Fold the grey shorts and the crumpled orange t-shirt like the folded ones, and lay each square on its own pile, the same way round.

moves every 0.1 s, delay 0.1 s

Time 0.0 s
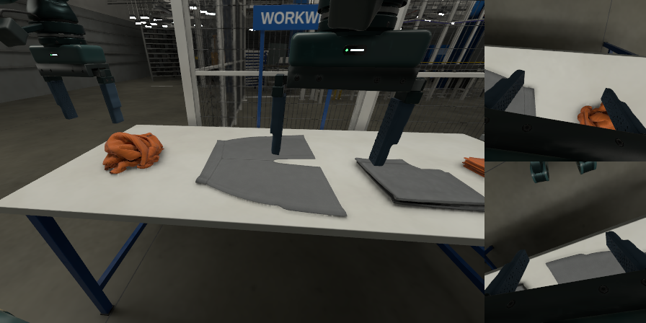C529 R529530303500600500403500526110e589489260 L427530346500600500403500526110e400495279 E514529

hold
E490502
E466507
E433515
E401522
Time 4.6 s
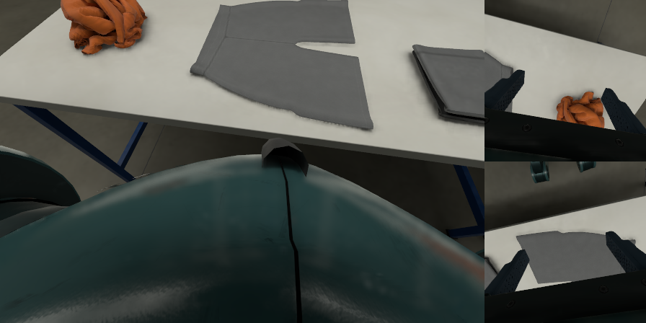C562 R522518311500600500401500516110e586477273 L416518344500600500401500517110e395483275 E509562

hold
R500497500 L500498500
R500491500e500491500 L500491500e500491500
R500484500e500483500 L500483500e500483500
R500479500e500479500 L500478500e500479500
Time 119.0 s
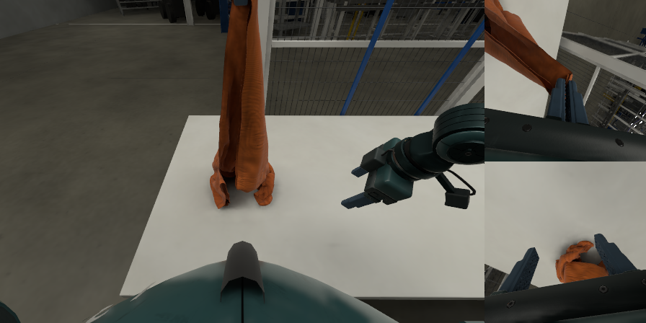C545 R566590313483594530447517417080e635539251 L503505345505567574499426567004e431498298 E500545

L500471504507500501500
L499473504507499501500
L499474503507499501500
L500475503507500501500
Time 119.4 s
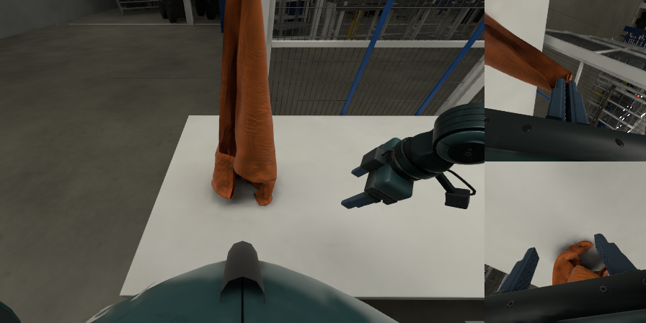C545 R566590313483594530447517417080e635539252 L503493347503559581500419559004e433493294 E500545

L500476503506500500500
L500477503506499500500
L500478502506499501500
L500479502506500501500
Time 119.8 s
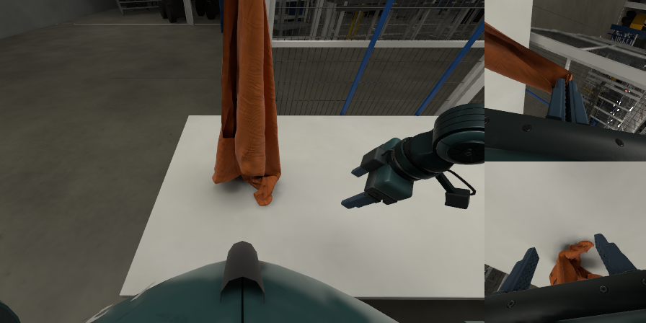C545 R566590313483594530447517417080e635539251 L503483348502552585500415552004e435489292 E500545

L500481502505500500500
L500488501503500500500
hold
L500499500501500500500
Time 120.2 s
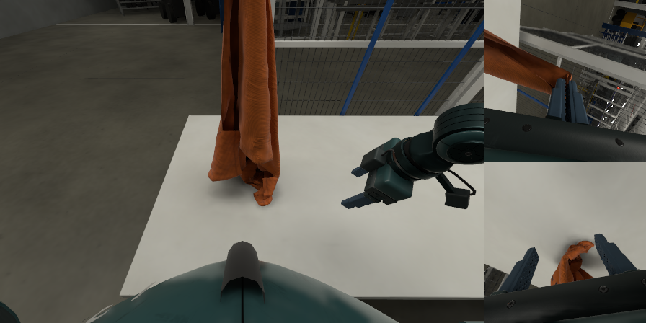C545 R566590313483594530447517417080e635539252 L503476349501547588501412547004e437487290 E500545

hold
hold
hold
hold
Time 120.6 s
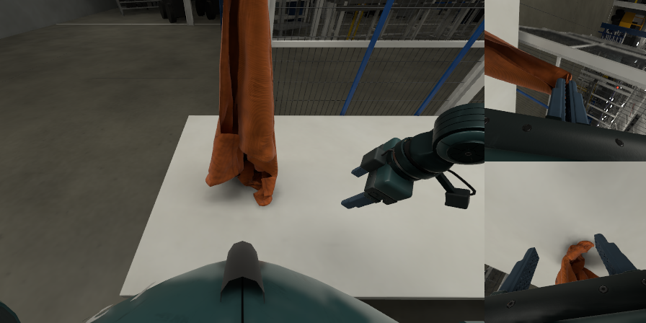C545 R566590313483594530447517417080e635539252 L503476349501547588500412547004e437487290 E500545

R500499500 L500499500e499496497
R500494500e500492501 L500494500e499492497
R500487500e500485501 L500487499e500486499
R500480500e500481501 L500480499e501481500
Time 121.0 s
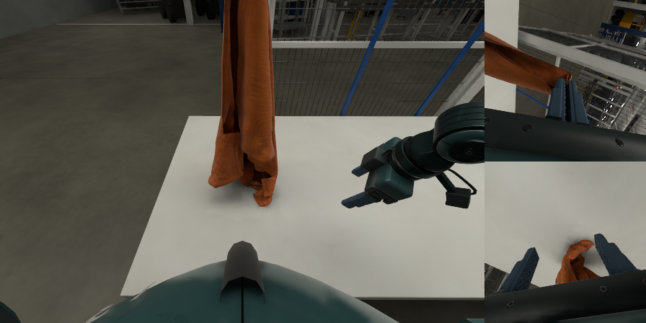C545 R566589313483594530447517417080e635539252 L503476349501547588500412547004e437487289 E500545

R500475499e500479501 L500475500e502478499
R500476499e500479501 L500476500e502479499
R500480500e500480501 L500479500e501480500
R500481500e500481501 L500480500e500480500
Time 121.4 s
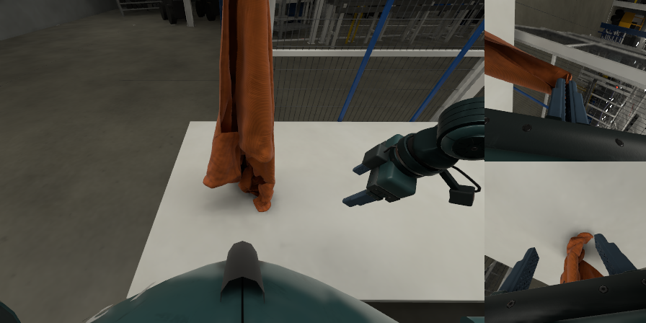C545 R566588313483594530447517417080e635539252 L503474349501547588500412547004e437487289 E500545

R500481500e500481501 L500481500e500480500
R500481500e500480500 L500481500e500481500
R500481500e500481500 L500481500e500481500
R500486500e500482500 L500485500e498483501
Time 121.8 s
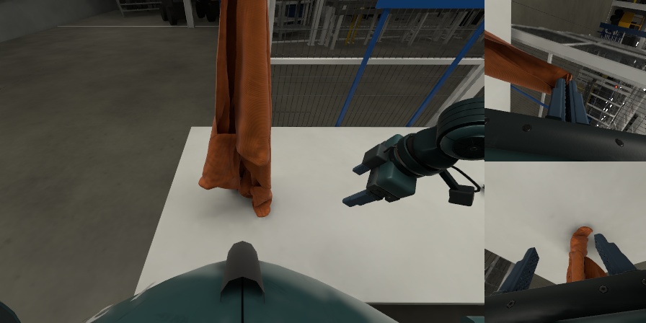C545 R566588313483594530447517417080e635539252 L503474349501547588500412547004e437487289 E500545

R500493500e500487500 L500492500e497488502
hold
hold
hold
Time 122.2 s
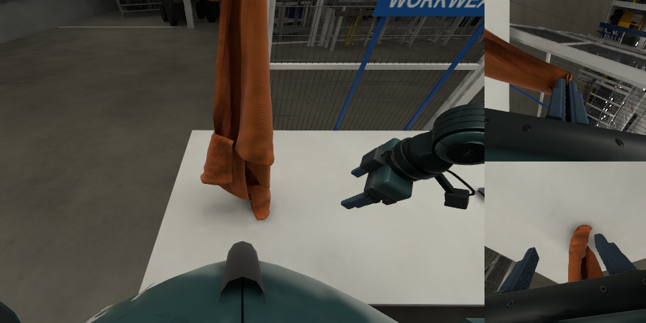C545 R566590313483594530447517417080e635539252 L503477349501547588501412547004e437486290 E500545

hold
L500499499
hold
hold
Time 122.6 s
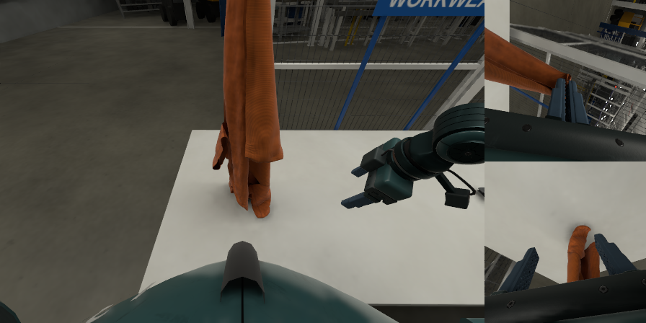C545 R566590313483594530447517417080e635539252 L503476349501547588501412547004e437486289 E500545

B500499500
B500497500
B500493500
R501500500 B499488500
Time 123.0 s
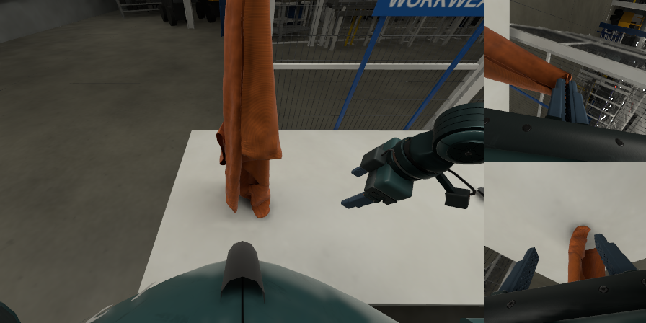C545 R566590313483594530447517417080e635539252 L502476349501547588500412547004e436486289 E500545

B499484500
B499481499
B499477499
B499474499
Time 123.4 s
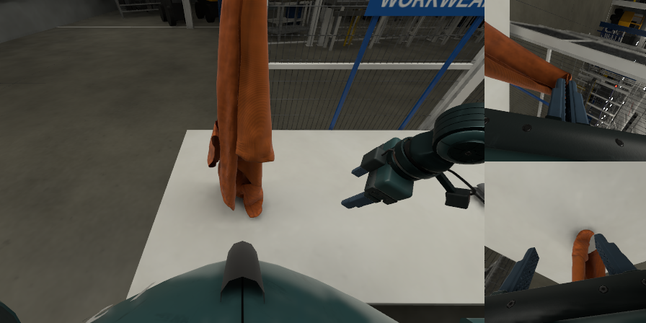C545 R566590313483594530447517417080e634539252 L502476349501547588500412547004e435486290 E500545

B499471500
B499469500
B498467499
B498465499
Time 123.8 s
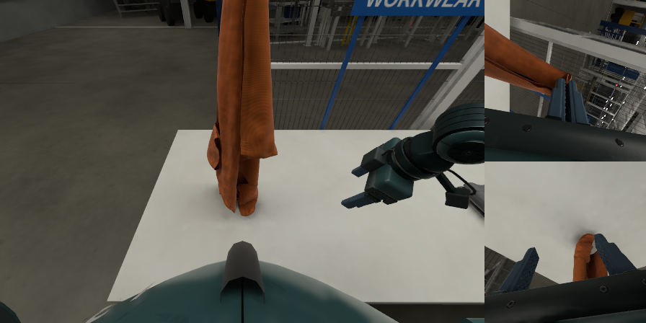C545 R566590313483594530447517417080e633539252 L502476349501547588500412547004e435486289 E500545

B498464499
B498463499
B498463499
B499463500
